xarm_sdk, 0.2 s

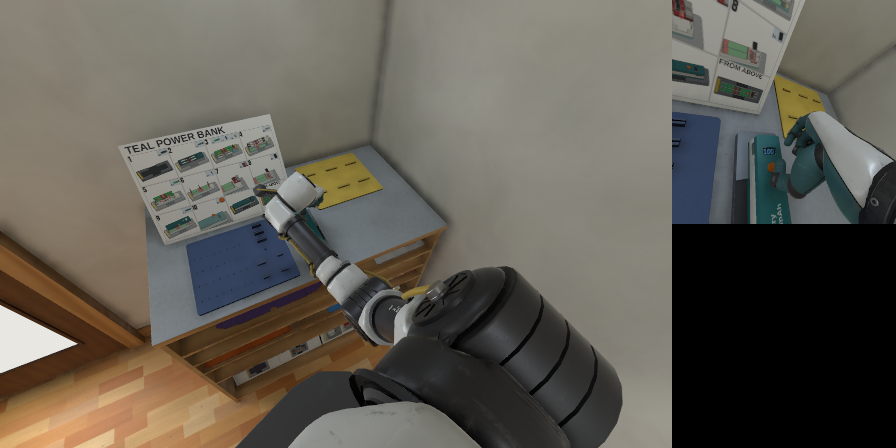R 547 -429 894, 3 -4 -100, 63 -77 5, 12, tips 18 28 108, 17 66 108, 6 43 74, -10 40 66, -21 39 59. Base. Head -46 48. Camera 66 -62 1523, 46 -48 -75, -71 -70 1
arm.set_servo_cartesian([547.5, -429.1, 894.4, 177.0, -0.1, 39.3])
arm.set_gripper_position(104)
arm.move_thumb(18.3, 27.7, 107.8)
arm.move_index(17.4, 65.7, 107.9)
arm.move_middle(6.4, 43.2, 74.2)
arm.move_ring(-10.0, 40.3, 66.1)
arm.move_little(-21.1, 38.8, 59.2)
base.move(0.0, 0.0, 0.0)
head.move(-45.6, 48.0)

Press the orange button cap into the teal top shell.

arm.set_servo_cartesian([547.8, -428.4, 904.3, 177.0, -0.1, 39.3])
arm.set_gripper_position(100)
arm.move_thumb(17.1, 27.8, 106.7)
arm.move_index(16.8, 66.0, 107.8)
arm.move_middle(6.4, 43.3, 74.3)
arm.move_ring(-10.0, 40.3, 66.2)
arm.move_little(-20.9, 38.9, 59.0)
